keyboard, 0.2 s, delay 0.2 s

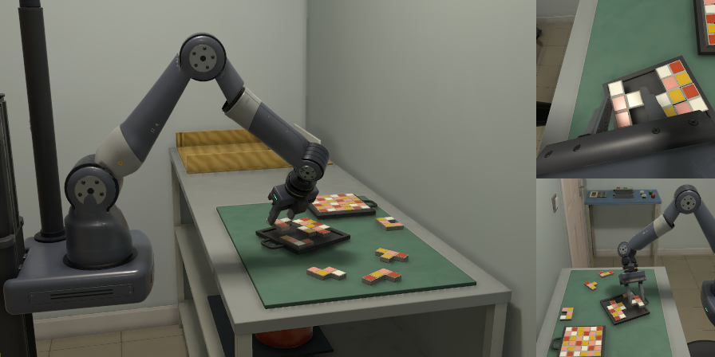R 31 516 1508, -30 78 56, 85 -5 53, 48. Base. Camera 588, 0 27 96, 100 1 0

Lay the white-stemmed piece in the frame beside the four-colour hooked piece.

> a2 f2 k1 q1 x10
